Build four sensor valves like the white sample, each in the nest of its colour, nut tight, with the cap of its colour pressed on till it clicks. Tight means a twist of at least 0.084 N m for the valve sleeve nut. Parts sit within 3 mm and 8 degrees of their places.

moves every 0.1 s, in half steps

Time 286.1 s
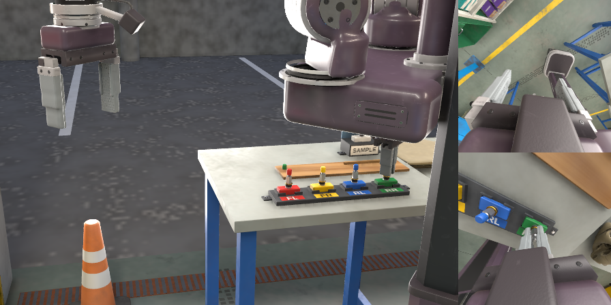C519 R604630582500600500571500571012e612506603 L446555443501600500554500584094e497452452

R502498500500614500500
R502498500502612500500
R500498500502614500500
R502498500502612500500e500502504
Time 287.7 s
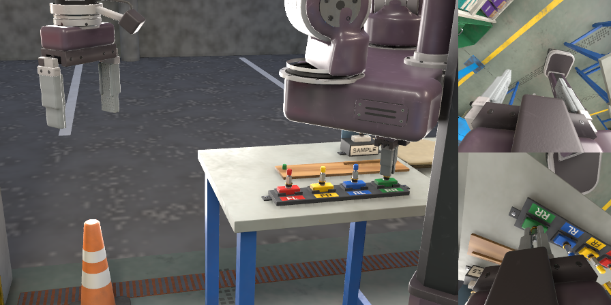C519 R604630582500600500438500421013e611506603 L446555443501600500554500584094e497452452

hold
R500500500502498500511
hold
hold
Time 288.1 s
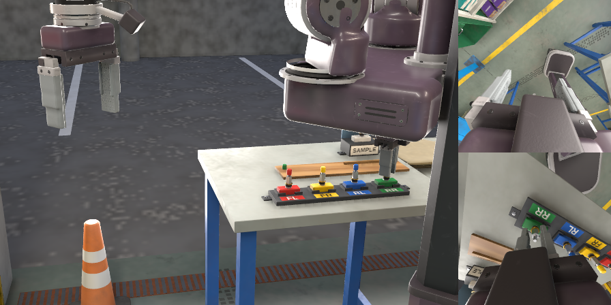C519 R604630582500600500439500421024e611506603 L446555443501600500554500584094e497452452

R500498498
hold
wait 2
R500480500
R496462502500494500500
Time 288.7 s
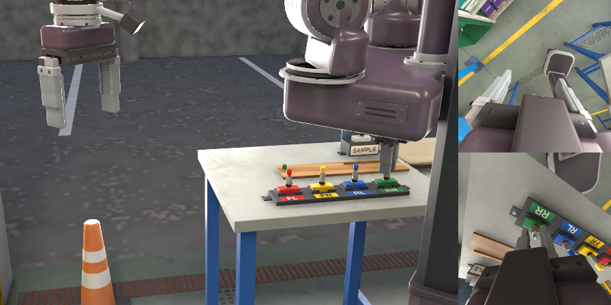C519 R604627582500600500439501421024e611504603 L446555443501600500554500584094e497452452

R474458511500462500500
R451464521498426500500
R433484532498400500500e405482530 Le500502500
R425504536498388500500
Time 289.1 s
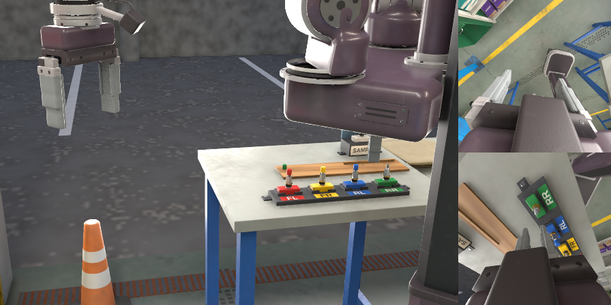C519 R593622588501600500492500400024e598497606 L446555442501600500554500584094e497452452

R423512536498384500500
R423514536500384502500
R423514536500384502500
R423512536500384502500
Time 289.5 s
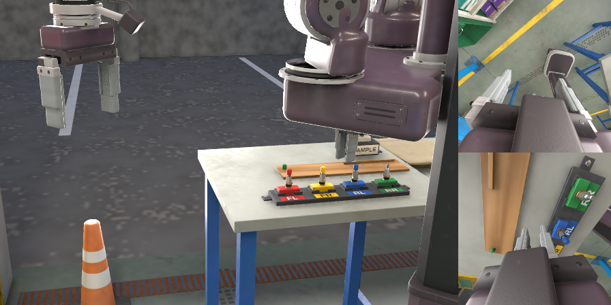C519 R577625596501600500570499428024e576499609 L446555443501600500554500584094e497452452

R417514538498386502500
R407516544500390502500
R395518551500412502500
R391518551500440502500
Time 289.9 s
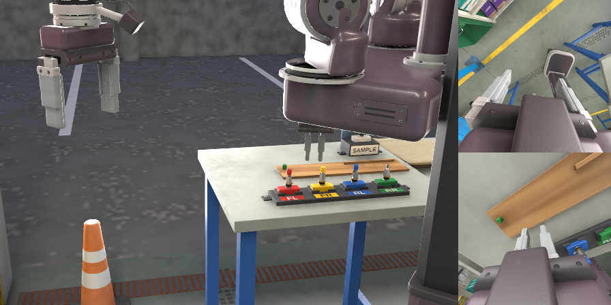C519 R557629606501600500600499491024e558501606 L446555443501600500554500584094e497452452

R403516544500462500500
R423512536500476502500
R449508527500486502500
R468504517
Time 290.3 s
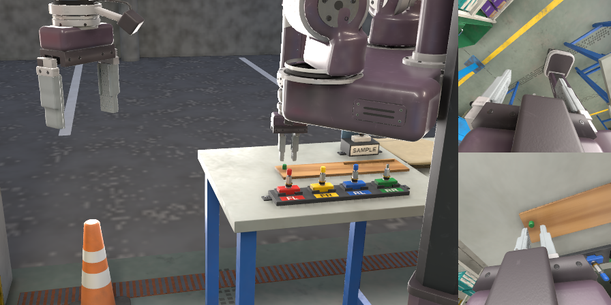C519 R542631613501600499600500507024e547505603 L446555443501600500554499584094e497452452

R486500508502498500500
R494500502
hold
R502498498500500500500
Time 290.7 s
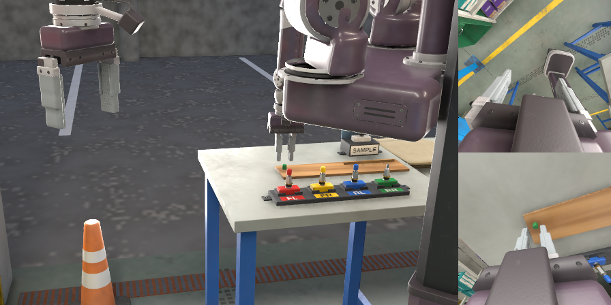C519 R541632613501600500600499508024e546505603 L446555443501600500554499584094e497452452

R502498500
hold
R502502500 Le506508502
R504514502
R504526502500498502500
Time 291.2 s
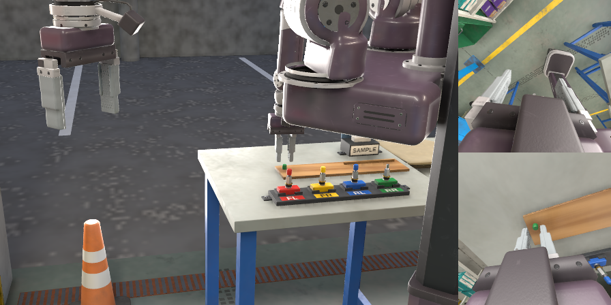C519 R541633614501600500600499508024e546507603 L446556443501600500554499584094e498453452

R504528502
R504526500
R502514500
hold
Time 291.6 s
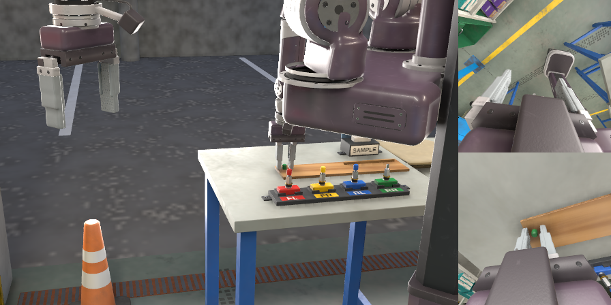C519 R541638614500600500600500509024e547512604 L446555443501600500554499584094e498453452

hold
hold
R502498500500498500476
hold
